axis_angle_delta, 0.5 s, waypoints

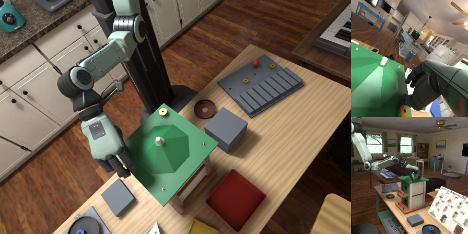R 451 -545 348, 22 -12 -97, 84 -48 25, 31, tips 21 33 148, 31 84 150, 8 84 150, -13 48 79. Base. Camera 770 -559 915, -43 31 -85, 78 60 -18

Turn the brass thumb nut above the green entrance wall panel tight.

position: -3.0 -0.7 -0.1; rotation: -0.66 -0.75 0.00 0.4; gripper: 3.6; thumb: -0.2 -0.6 0.1; index: 0.0 0.0 0.0; ring: 0.0 0.0 0.0
base: 0.0 0.0 0.0
